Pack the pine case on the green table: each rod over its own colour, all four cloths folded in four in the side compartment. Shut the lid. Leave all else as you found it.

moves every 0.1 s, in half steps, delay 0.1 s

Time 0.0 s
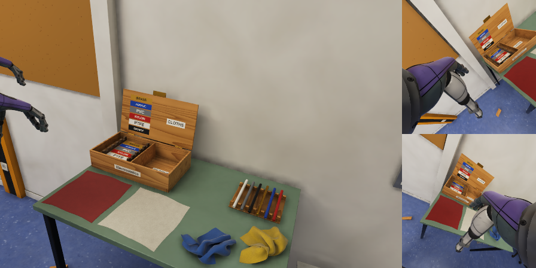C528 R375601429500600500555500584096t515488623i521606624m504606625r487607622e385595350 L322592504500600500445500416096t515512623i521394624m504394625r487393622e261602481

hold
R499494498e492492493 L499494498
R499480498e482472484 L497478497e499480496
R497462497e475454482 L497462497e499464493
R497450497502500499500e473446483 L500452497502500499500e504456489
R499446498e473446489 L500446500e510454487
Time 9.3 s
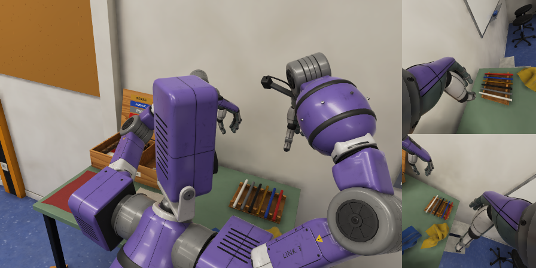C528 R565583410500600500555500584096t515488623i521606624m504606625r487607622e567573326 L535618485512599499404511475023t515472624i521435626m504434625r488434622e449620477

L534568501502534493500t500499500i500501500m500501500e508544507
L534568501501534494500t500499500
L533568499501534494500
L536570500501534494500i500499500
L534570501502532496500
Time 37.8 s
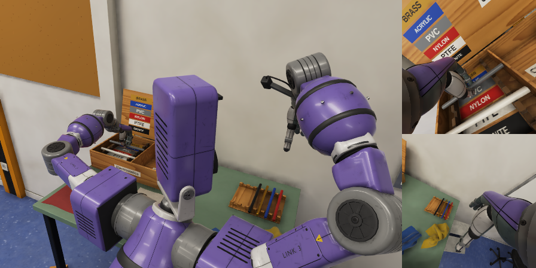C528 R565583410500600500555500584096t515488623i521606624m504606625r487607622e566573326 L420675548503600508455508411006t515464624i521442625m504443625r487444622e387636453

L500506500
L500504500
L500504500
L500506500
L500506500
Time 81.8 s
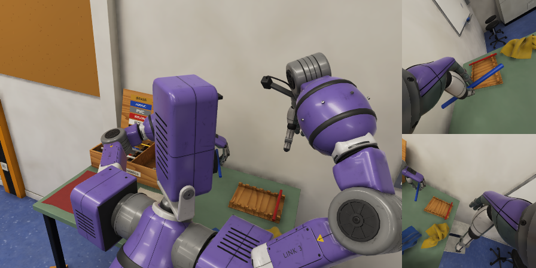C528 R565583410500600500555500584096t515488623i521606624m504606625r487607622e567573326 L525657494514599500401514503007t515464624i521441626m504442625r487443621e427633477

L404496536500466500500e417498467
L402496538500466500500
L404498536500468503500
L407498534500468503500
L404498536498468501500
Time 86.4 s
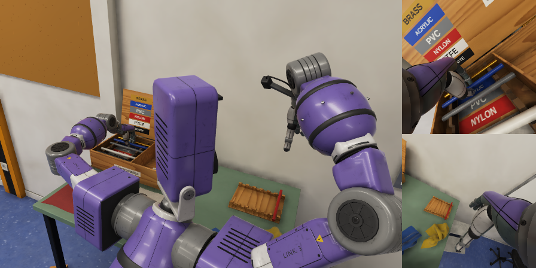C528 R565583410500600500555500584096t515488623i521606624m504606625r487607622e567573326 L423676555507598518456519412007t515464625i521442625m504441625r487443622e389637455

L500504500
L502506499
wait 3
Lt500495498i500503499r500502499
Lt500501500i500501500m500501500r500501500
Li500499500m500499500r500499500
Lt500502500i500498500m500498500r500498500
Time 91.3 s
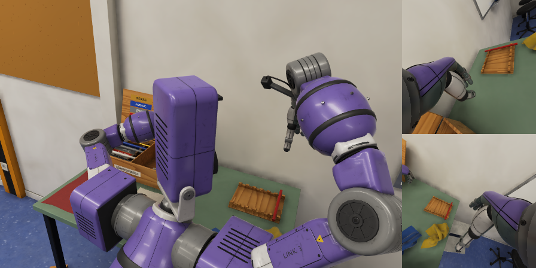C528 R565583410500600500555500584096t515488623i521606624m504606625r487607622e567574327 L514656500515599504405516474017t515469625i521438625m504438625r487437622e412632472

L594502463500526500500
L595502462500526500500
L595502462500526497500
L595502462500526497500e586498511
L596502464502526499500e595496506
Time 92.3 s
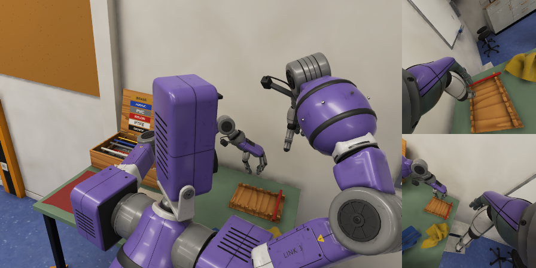C528 R566583410500600500555500584096t515488623i521606624m504606625r487607622e567573326 L565658479516599496404517523017t515469625i521438625m504438625r487437622e462633477

L583532472500518497500
L578542476499516496500
L574548477499514496500
L560554482500510497500
L540556489500506497500e538520474
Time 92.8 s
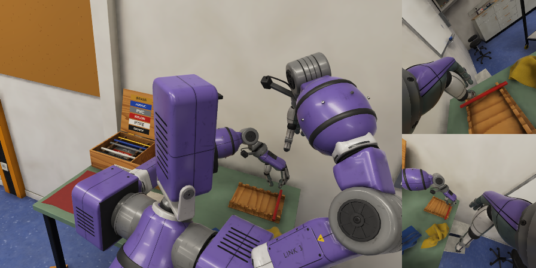C528 R566583410500600500555500584096t515488623i521606624m504606625r487607622e567573326 L587668472518598492410520538017t515469625i521438625m504438625r487437622e486638468

L519558495500504497500
L507556499
L503550500
L500540500
L500524500
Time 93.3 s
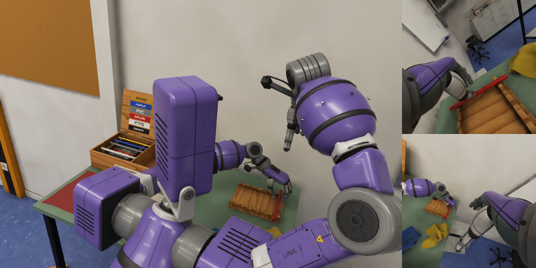C528 R565583410500600500555500584096t515488623i521606624m504606625r487607622e567574327 L591683471519598491411521540017t515469625i521438625m504438625r487437622e492645464

hold
L500502500
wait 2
L500502500
L500506500
L500510500
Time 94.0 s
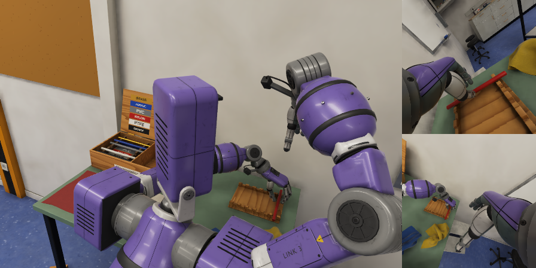C528 R565583410500600500555500584096t515488623i521606624m504606625r487607622e567574327 L591685471519598491411521540017t515469625i521438625m504438625r487437622e492647463

L501510502
L501510502
L500510500500498500500
L500512503
L500510503
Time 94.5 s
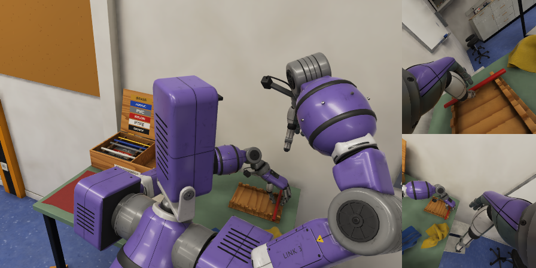C528 R566583410500600500555500584096t515488623i521606624m504606625r487607622e567574327 L591688471519598492410521539017t515469625i521438625m504438625r487437622e492648463

L500510500
L500510500
L501508502
hold
hold
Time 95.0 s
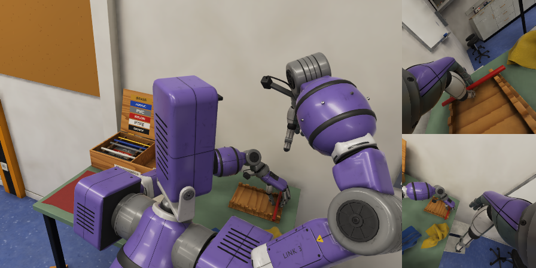C528 R565583410500600500555500584096t515488623i521606624m504606625r487607622e567574327 L591690471519598492410521539017t515469625i521438625m504438625r487437622e492650463

hold
Lt500494500i500505500m500505500r500506500
hold
Lt500494500i500505500m500505500r500506500
Lt500499500i500502500r500506499
Lt501494498i500503499m501501499r500502499
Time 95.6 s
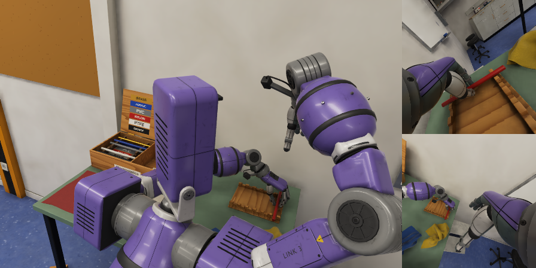C528 R565583410500600500555500584096t515488623i521606624m504606625r487607622e567574327 L591690471519598492410521539009t515466625i521442626m504442626r487442622e492650463

Lt501489496i500505498m501502499r500502499
Lt501487496
Li499506498m500503499
hold
Lr501502499
hold
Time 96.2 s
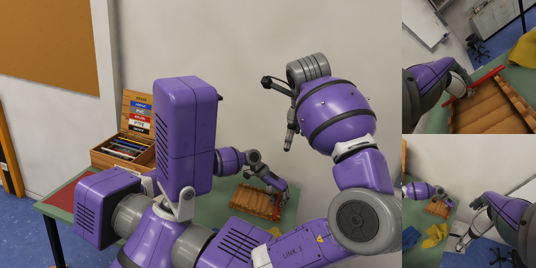C528 R565583410500600500555500584096t515488623i521606624m504606625r487607622e567574327 L591690471519598492410521539007t515465625i521442625m504442625r487443622e492650463

hold
L500490500
L500476500
L500460500
L496448501
L482444507501498502500r500501500e479466519
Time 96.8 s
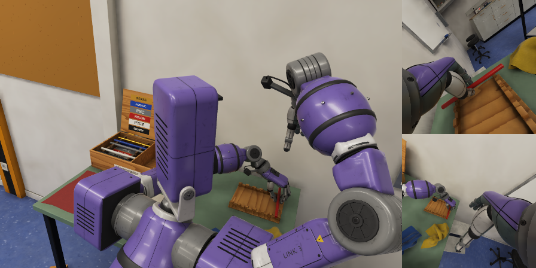C528 R566583410500600500555500584096t515488623i521606624m504606625r487607622e567574327 L591684471519598492410521539007t515465625i520442625m504442625r488443621e492648463

L465446510501496502500
L441452519500492503500
L419460527500490503500
L411466530500490503500
L413464529500492503500e414478533
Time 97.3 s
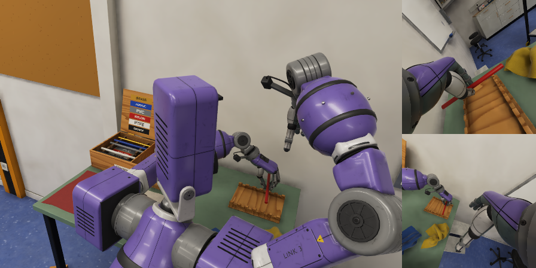C528 R566583410500600500555500584096t515488623i521606624m504606625r487607622e567574327 L576672476518598494408519533007t515464625i520442625m504442625r487443622e478641472

L414464528501492504500
L413466529501490504500
L411466530501490504500
L411466530498490504500
L413470529498488504500
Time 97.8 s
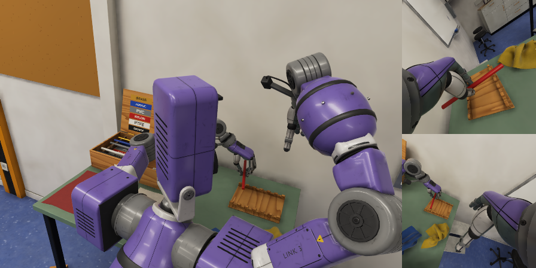C528 R565583410500600500555500584096t515488623i521606624m504606625r487607622e567574327 L552662484515599497404516525007t515464625i520442626m504442625r487443622e455637479

L410474531500484503500e415482499
L410482531500478503500
L407488534500474503500
L405494535498470504500
L408496536498470504500
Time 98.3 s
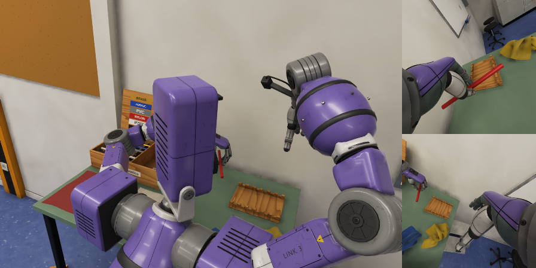C528 R565583410500600500555500584096t515488623i521606624m504606625r487607622e567574327 L528657493514599499401514506007t515464625i520442626m504442625r487443622e432634478

L408496536500468503500
L407498534498468501500e422494470
L408498533498470501500
L408496536500468503500
L408498536500468503500t499489497i500506498
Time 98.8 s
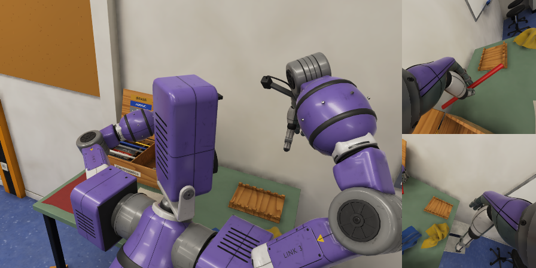C528 R565583410500600500555500584096t515488623i521606624m504606625r487607622e567573326 L502656502512599502404512477007t515464625i520442626m504442625r487443622e410633471

L408498536500468503500
L410498534500470503500
L408496536500468503500
L408496536498468501500
L405498535498468501500
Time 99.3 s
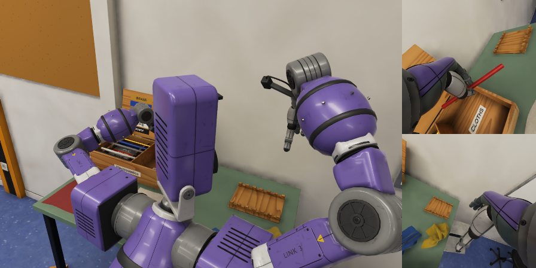C528 R566583410500600500555500584096t515488623i521606624m504606625r487607622e567573326 L477655512509599505415510449007t515464625i521442626m504442625r487443622e395634460

L408498536500468503500
L408498536500468503500
L408498536500470503500
L411500536501472502500
L413502539501474502500
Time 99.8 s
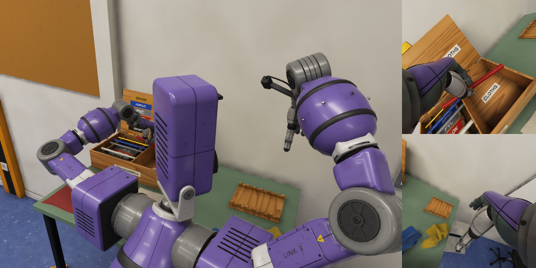C528 R565583410500600500555500584096t515488623i521606624m504606625r487607622e567573326 L452655522506600506433509426007t515464625i521442626m504442625r487443622e386634451

L418506538501478502500
L422510540503482500500
L423512541503486500500
L426512542503488500500
L427514540503486500500
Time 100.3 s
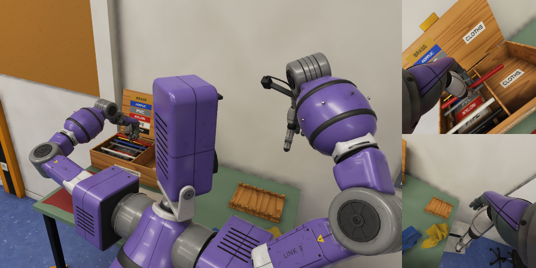C528 R565583410500600500555500584096t515488623i521606624m504606625r487607622e567573326 L430657533505599509447510416007t515464625i521442626m504442625r487443622e382634446

L433520538504486499500e497506497
L445528531503490500500e497508497
L468536518e496506498
L488540507500498500500e493502495
L498534501e492502493
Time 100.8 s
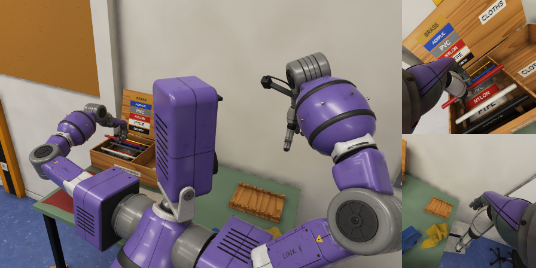C528 R565583410500600500555500584096t515488623i521606624m504606625r487607622e567574327 L417665540505599511454512412007t515464625i521442626m504442625r487443622e381635446

L502524499e493502495
L502512499e496502495
L500504500e499502498
hold
hold
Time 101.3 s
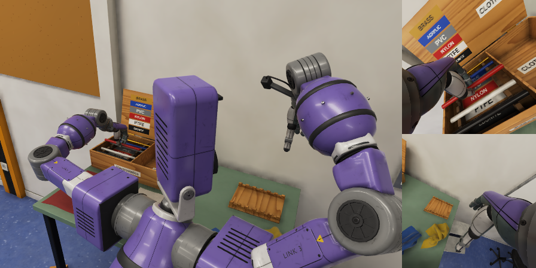C528 R566583410500600500555500584096t515488623i521606624m504606625r487607622e567574327 L417669540505599511454512412007t515464625i521442626m504442625r487443622e381635445

L500500500
L500504500502500499500
L500510500
L500512500
L500512500
L500512500
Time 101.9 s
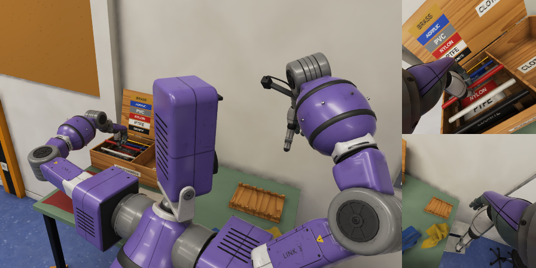C528 R565583410500600500555500584096t515488623i521606624m504606625r487607622e567574327 L417671541505599512455513412007t515464625i521442626m504442625r487443622e380636444

L500512500502500499500
L500512500
L500510500
L500510500
L500512500503498500500
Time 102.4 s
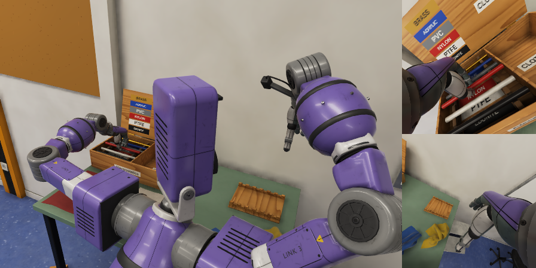C528 R565583410500600500555500584096t515488623i521606624m504606625r487607622e567574327 L417674541506599512455514412007t515464625i521442626m504442625r487443622e380636444

L500510500
L500506500500500500500
L500504500
L500506500
L500506500
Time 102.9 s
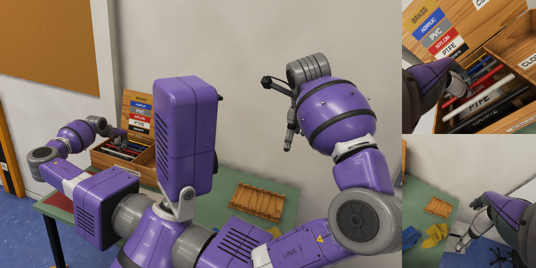C528 R565583410500600500555500584096t515488623i521606624m504606625r487607622e567574327 L417676541506599513455514412007t515464625i521442626m504442625r487443622e380636443

L500506500
L500506500
L500506500
hold
hold
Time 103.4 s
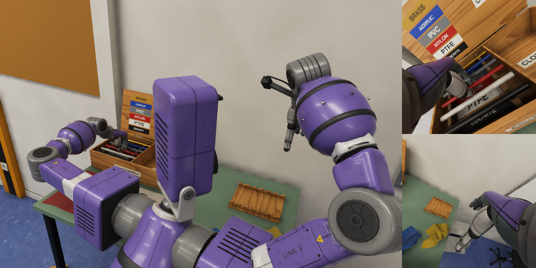C528 R565583410500600500555500584096t515488623i521606624m504606625r487607622e567574327 L417677541506599513455514412007t515464625i521442626m504442625r487443622e380636443

Lt500493498i500504499m500501499r500501500
Lt500499500i500501500m500501500r500501500
Lt500501500i500499500m500499500r500499500
Lt500502500i500499500m500499500r500498500
Lt500502500i500498500m500498500r500497500
Lt500503500i500497500m500497500r500497500
Lt500503500i500497500m500495500r500497500
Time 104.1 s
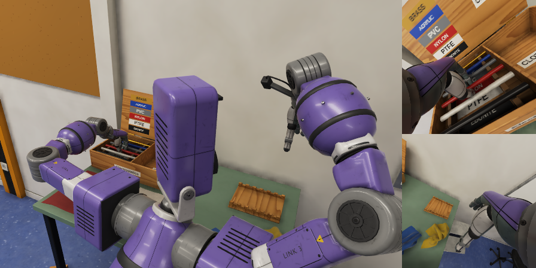C528 R565583410500600500555500584096t515488623i521606624m504606625r487607622e567574327 L417677541506599513455514412011t515466625i521440626m504441625r487441622e380636443

Lt500503500m500494501
Lt500504500m500494501
Lm500494501
Lt500504500
Lt500505500
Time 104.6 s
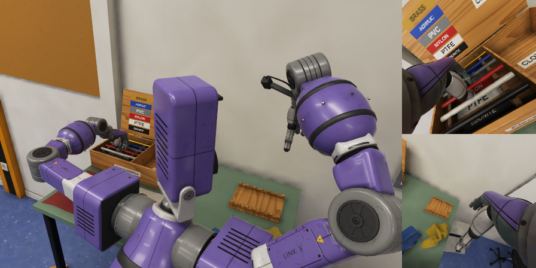C528 R566583410500600500555500584096t515488623i521606624m504606625r487607622e567574327 L417677541506599513455515412015t515467624i521437626m504438625r487438622e380636443

Lt500505501
Lt500506501m500496502
hold
L500502500t500506501
L500496500t500507502m500496502
L500488500
L499480498
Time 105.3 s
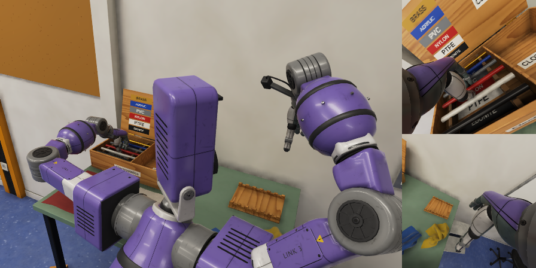C528 R566583410500600500555500584096t515488623i521606624m504606625r487607622e567574327 L417676541506599513455514412019t515470625i521437626m504435626r487438622e380636443

L499470496m500501500
L499456493m500503499
L501446492t500498500m500504499r500499500
L504440489t500496499
L518440481t500499499i500497500m500497500r500495499
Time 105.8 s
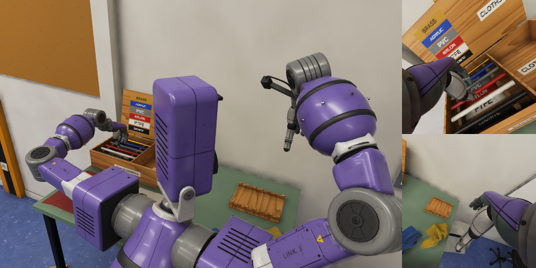C528 R565583410500600500555500584096t515488623i521606624m504606625r487607622e567574327 L417666539506599513455514412021t515473626i521437626m504437626r487438622e380635443

L542452466498502501500t500504499i500493500m500492500r500492499
L563468454
L577484449496502501500
L581492445496502501500
L586494444496504501500
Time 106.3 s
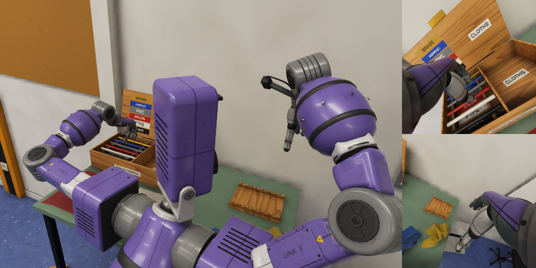C528 R565583410500600500555500584096t515488623i521606624m504606625r487607622e567574327 L432656528505599511454512412031t515476625i521430626m504429626r487430621e379634442

L584494445496504501500
L584494445496504501500
L586494444
L586494444496502501500
L584494445496504501500
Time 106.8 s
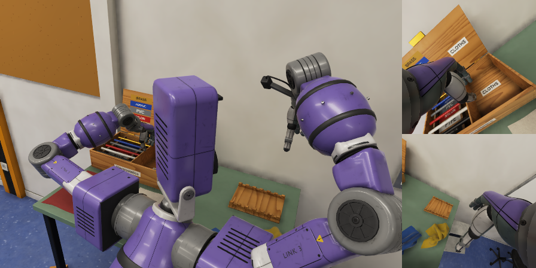C528 R565583410500600500555500584096t515488623i521606624m504606625r487607622e567574327 L454655513504600509452510413031t515476625i521430626m504429626r487429621e382634446

L584494445496504501500e535496544
Re502498496 L584494442497504503500e542490546
L583494444497502503500e550490547
L586494444496502501500e559488550
L584494445496504501500
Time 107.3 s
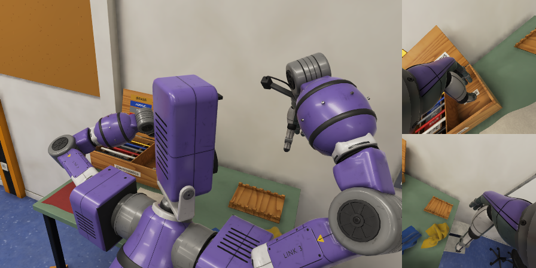C528 R566583410500600500555500584096t515488623i521606624m504606625r487607622e567573326 L477653497502600506450506414031t515476625i521430626m504429626r487429621e392633458

L584492445
L584494445496502501500
L586494444496504501500
L583494444496504501500e591476537
L584494442e595472532
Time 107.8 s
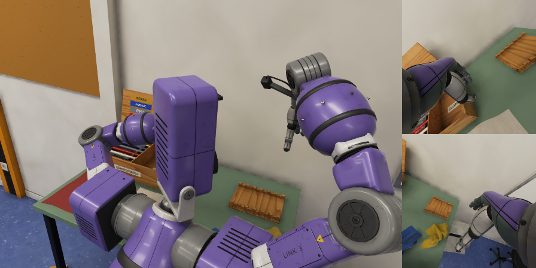C528 R566583410500600500555500584096t515488623i521606624m504606625r487607622e567573327 L500651482501600502447503415031t515476625i521430626m504429626r487429621e413629471

L584492442497502503500
L577494449497504503500
L561496461
L540498473
L518498488
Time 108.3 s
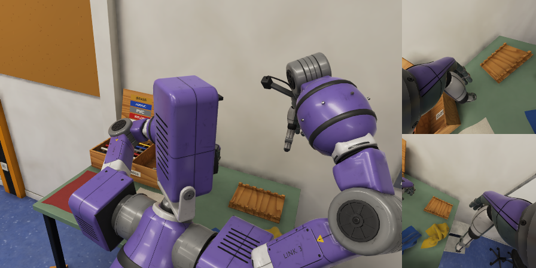C528 R566583410500600500555500584096t515488623i521606624m504606625r487607622e567574327 L519650469500600500445500416031t515476625i521430626m504429626r487429621e437623478

hold
hold
hold
hold
B498503501
B496507502
